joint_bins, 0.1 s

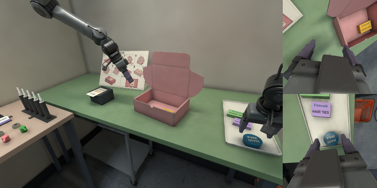R joints -15 68 -50 98 -5 -25 75, 239 -423 64, 31 2 -95, 7 -100 0, 73. L joints 43 59 -93 109 -27 -22 73, 347 196 159, 21 -37 -90, -70 -70 13, 94. Torso joints 692. Base. Camera -307 -278 445, 77 47 -44, 49 -87 -7

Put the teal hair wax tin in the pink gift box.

130 118 126 116 129 131 122 198 128 129 128 128 128 128 128 255 128 128 128 128
